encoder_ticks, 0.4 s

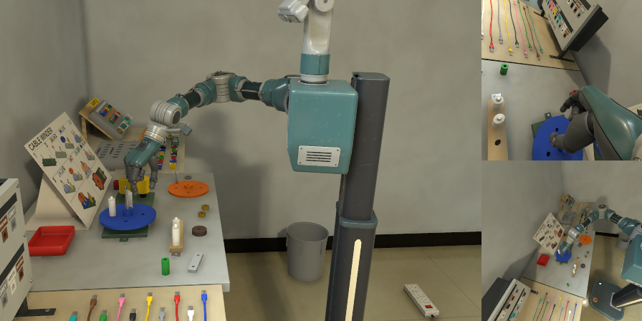R joints 88 37 -96 108 75 -48 18, 508 37 968, 0 1 -100, 52 85 1, 27, tips 14 18 125, 15 76 125, 6 44 74, -10 40 66, -21 40 59. Torso joints 710. Base. Camera 134 1171 1456, 8 -94 -32, -99 -10 3
3051,2469,956,3280,2906,1507,2251,27,14,18,125,15,76,125,6,44,74,-10,40,66,-21,40,59,710,0,0,2048

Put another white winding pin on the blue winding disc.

3008,2449,928,3442,2686,1452,2520,27,14,17,125,15,76,126,6,44,74,-10,40,66,-21,40,59,708,0,0,2048
